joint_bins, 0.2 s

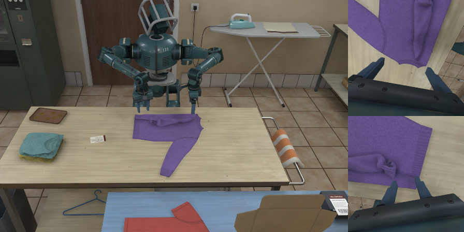R joints 111 16 -114 75 115 -79 30, 529 -73 963, 0 0 -100, 39 -92 0, 46. L joints 112 30 -110 68 111 -90 -55, 566 214 1016, 0 0 -100, -100 0 0, 110. Torso joints 341. Base. Camera 2067 26 2050, -80 5 -59, 3 100 3

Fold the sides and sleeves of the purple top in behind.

127 118 122 124 132 135 157 108 128 130 128 126 127 127 125 255 128 128 128 128
